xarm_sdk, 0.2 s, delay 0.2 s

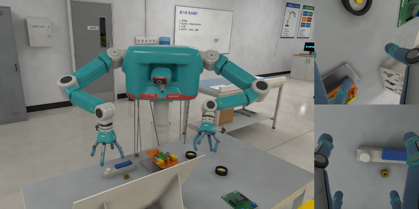R 443 -258 952, 0 0 -100, 14 99 0, 126, tips 0 -71 124, 74 0 122, 0 70 124, -71 0 124. L 399 200 965, 56 -14 -82, 49 85 19, 77, tips 0 45 124, 96 0 109, 0 -45 123, -96 0 109. Base. Camera 1396 -61 1498, -95 2 -30, 2 100 2
right.set_servo_cartesian([442.9, -257.8, 952.2, 179.8, -0.2, 172.1])
right.set_gripper_position(850)
right.move_thumb(0.0, -71.3, 123.8)
right.move_index(74.2, 0.0, 122.3)
right.move_middle(0.0, 70.0, 124.1)
right.move_ring(-71.4, 0.0, 123.7)
left.set_servo_cartesian([398.9, 199.8, 964.9, 166.7, 32.7, 142.7])
left.set_gripper_position(519)
left.move_thumb(0.0, 45.0, 123.5)
left.move_index(96.0, 0.0, 108.5)
left.move_middle(0.0, -45.3, 123.3)
left.move_ring(-96.2, 0.0, 108.5)
base.move(0.0, 0.0, 0.0)

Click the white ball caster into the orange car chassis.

right.set_servo_cartesian([443.2, -257.7, 949.8, 179.8, -0.2, 172.1])
right.set_gripper_position(829)
right.move_thumb(0.0, -65.1, 124.8)
right.move_index(63.2, 0.0, 125.8)
right.move_middle(0.0, 63.4, 125.3)
right.move_ring(-63.2, 0.0, 125.2)
left.set_gripper_position(522)
left.move_thumb(0.0, 45.2, 123.5)
left.move_index(96.1, 0.0, 108.4)
left.move_middle(0.0, -45.4, 123.3)
left.move_ring(-96.5, 0.0, 108.9)
